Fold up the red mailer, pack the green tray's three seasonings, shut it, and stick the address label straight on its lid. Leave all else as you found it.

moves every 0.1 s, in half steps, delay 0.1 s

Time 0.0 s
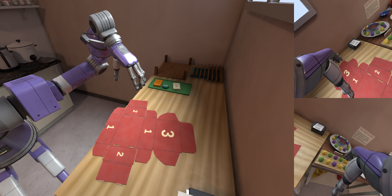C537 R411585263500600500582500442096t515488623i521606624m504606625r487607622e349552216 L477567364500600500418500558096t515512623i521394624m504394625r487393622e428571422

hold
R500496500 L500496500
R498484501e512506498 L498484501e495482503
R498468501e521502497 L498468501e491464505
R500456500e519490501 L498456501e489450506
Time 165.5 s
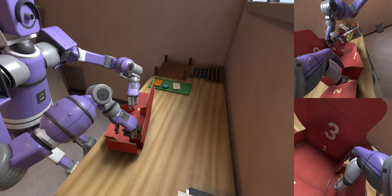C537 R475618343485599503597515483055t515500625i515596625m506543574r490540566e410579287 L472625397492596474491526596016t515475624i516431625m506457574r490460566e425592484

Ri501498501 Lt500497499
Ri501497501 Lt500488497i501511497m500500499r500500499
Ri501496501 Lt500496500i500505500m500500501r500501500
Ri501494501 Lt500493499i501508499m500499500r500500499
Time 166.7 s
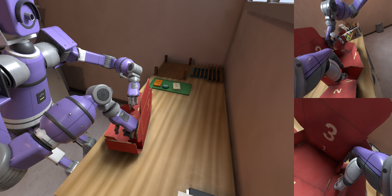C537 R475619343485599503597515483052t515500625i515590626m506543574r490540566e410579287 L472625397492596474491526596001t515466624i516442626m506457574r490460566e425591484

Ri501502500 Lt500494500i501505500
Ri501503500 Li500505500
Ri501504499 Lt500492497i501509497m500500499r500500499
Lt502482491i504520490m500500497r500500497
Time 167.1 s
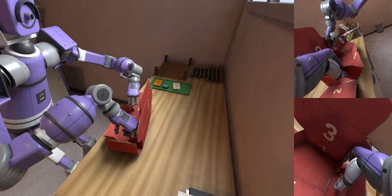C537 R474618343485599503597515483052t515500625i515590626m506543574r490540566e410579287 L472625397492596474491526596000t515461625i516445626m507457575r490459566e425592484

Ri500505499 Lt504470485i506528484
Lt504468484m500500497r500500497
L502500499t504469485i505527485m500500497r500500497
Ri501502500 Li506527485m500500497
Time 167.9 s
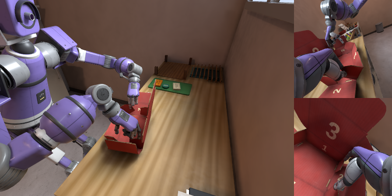C537 R475618343485599503597515483056t515500625i515597625m506543574r490540566e410579287 L472625397492596474491525596000t514460624i517449625m507457568r490459560e425592484

Ri502495501 Lm500500497r500499497
Ri502494501
Ri501493501
Ri501494501 Lm500499499r500499499
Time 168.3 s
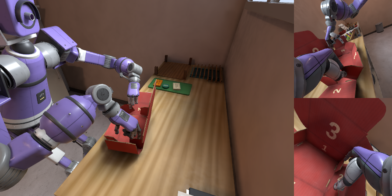C537 R475618343485599503597515482055t515500625i515596625m506543574r490540566e410579287 L472625397492596474491525596000t515460624i517449625m507456564r490458557e425591484

Ri501495501
Ri501496501
hold
Ri501500500
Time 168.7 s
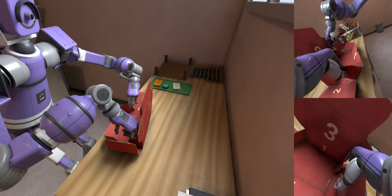C537 R475619343485599503597515482052t515500625i515591626m506543574r490540566e410579287 L472625397492596474491525596000t515460624i517449625m507456563r490457556e425591484

L504502498
Ri501502500 L510508497
Ri501502500 L519512497
Ri501503500 L523516496
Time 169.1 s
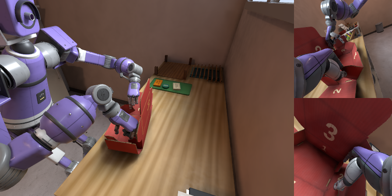C537 R475619343485599503597516482052t515500625i515590626m506543574r490540566e410579287 L472626396492596474492525596000t514460624i517449625m507456563r490457556e425592483

L522520495
Ri500504500 L522520495
L519522497500500500500
Ri500504500 L516522496
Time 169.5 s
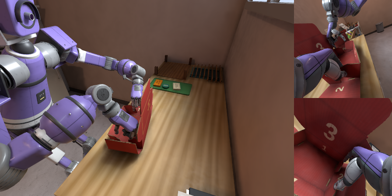C537 R474619343485599503597516483053t515500625i515591626m506543574r490540566e410579287 L477628396492596474492526596000t515460624i517448625m507456563r490457556e427593480

L512520498
L508516498
L504512500
hold
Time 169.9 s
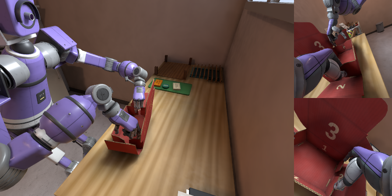C537 R475618343485599503597515483055t515500625i515596625m506543574r490540566e410579287 L479631395491596474492526596000t515460624i517448625m507456563r490457556e428594478

Ri501498500 L502508499
Ri501497500
Ri501496501
Ri501495501
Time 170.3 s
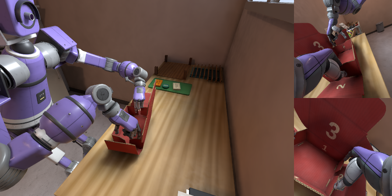C537 R475618343485599503597515483055t515500625i515597625m506543574r490540566e410579287 L479631395491596474492526596000t515460624i517448625m507456563r490457556e428595478

R493516499i501495501 L504508500
R490518499500498504500 L507510501500502500500
R490518499500498500500t500501500i501496501 L507510501
R492518498499498498500t500509500i501490501m500500499r500500499 L506508499
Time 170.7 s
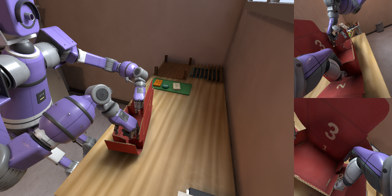C537 R474619343486599503598514483054t515500625i515594625m506543574r490540566e410579287 L480632395491596474492526596000t515460624i517448625m507456563r490457556e429595477

R493518499498498496500t500517500i501481501m500500497r500500497 L504508500
R491518500497498495500t501523499i502473499
R490518499499500498500t500495500i499500500m500500502r500500502 Lt506471486m500499499
Ri499510500m500500503r500500503 L503508501
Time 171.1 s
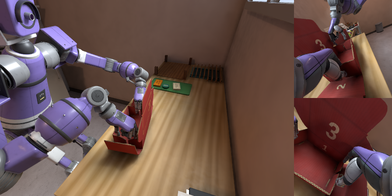C537 R473620343493600501599507484032t515515625i516582626m506543571r490540563e407580285 L480632395491596474493526596000t515460624i517448625m507456563r490457556e429595477

Ri499518500
Ri500515499
Ri500515498
Ri501516498
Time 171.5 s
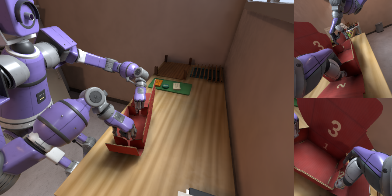C537 R472620343493600501598507484045t515504625i515583626m506543574r490540566e407581285 L480632395491596474492526596000t515459624i517448625m507455563r490457556e429595477

Ri501515498
Ri502515499
Ri502513499
R502516499500500504500i502512499
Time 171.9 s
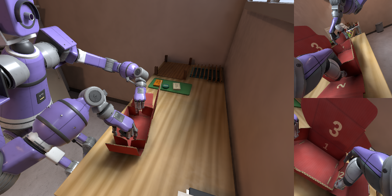C537 R472619343494600501599506484049t515503625i514590625m506543574r490540566e407581285 L480632395491596474492526596000t515459624i517448625m507455563r490457556e429595477

Ri503509499
Ri504504500
Ri504497501
Ri504490503
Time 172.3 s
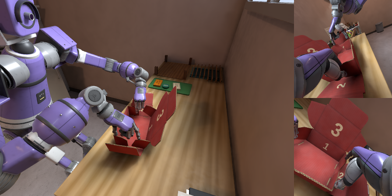C537 R473619342496600501599504484057t515503625i513606622m506543574r490540566e407581285 L481632395491596474492526596000t515459624i517448625m507455563r490457556e429595476

Ri504486503
Ri504483504
Ri504481503
Ri503484502
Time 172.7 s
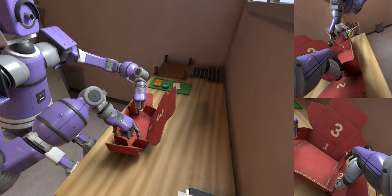C537 R473619342496600501599504484054t515503625i515600623m506543574r490540566e407581285 L480632395491596474492526596000t515459624i517448625m507455563r490457556e429595476

Ri502492501
Ri500500501
Ri500504501
Ri499507500
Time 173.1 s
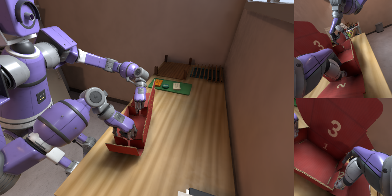C537 R472620342494600501598507484044t515503625i517581626m506543574r490540566e407581285 L481632395491596474492526596000t515459624i517448625m507455563r490457556e429595477

Ri499509500
Ri499511500
Ri499512500
Ri500514499
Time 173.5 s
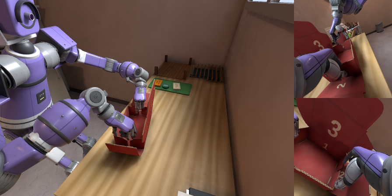C537 R472620343493600501598507484045t515503625i516582626m506543574r490540566e407581285 L481632395491596474492526596000t515459624i517448625m507455563r490457556e429595477

Ri500514499
Ri500515498
hold
Ri501514498
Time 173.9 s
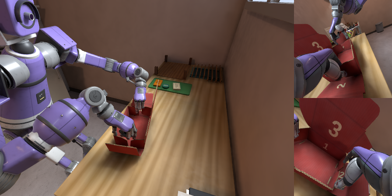C537 R472620343494600501598506484047t515503625i514586626m506543574r490540566e407581285 L480632395491596474492526596000t515459624i517448625m507455563r490457556e429595477

Ri502513498
hold
hold
Ri504504500
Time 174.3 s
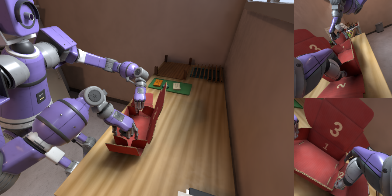C537 R472619343495600501599505484052t515503625i513596624m506543574r490540566e407580285 L480632395491596474492526596000t515459624i517448625m507455563r490457556e429595477

Ri504499501
Ri505493503
Ri504490503
Ri504487503
